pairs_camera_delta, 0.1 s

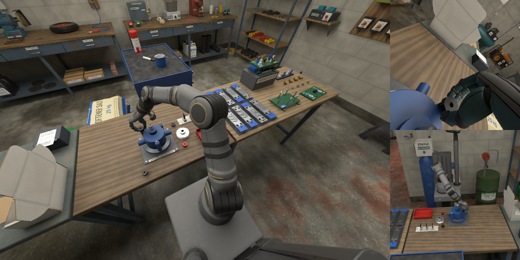R -286 -9 684, 2 62 79, -98 17 -12, 23, tips 13 20 105, 21 55 106, 6 56 105. Base. Camera 659, 0 -63 -78

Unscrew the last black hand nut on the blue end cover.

position x=+0 y=+0 z=+0 rotation rx=-1.0 ry=-21.7 rz=-26.1 grip=-15 thumb thumb_x=+1 thumb_y=+11 thumb_z=-3 index index_x=-1 index_y=-5 index_z=-2 middle middle_x=+0 middle_y=-4 middle_z=-2 | base forward=+0 left=+0 turn_left=+0.0
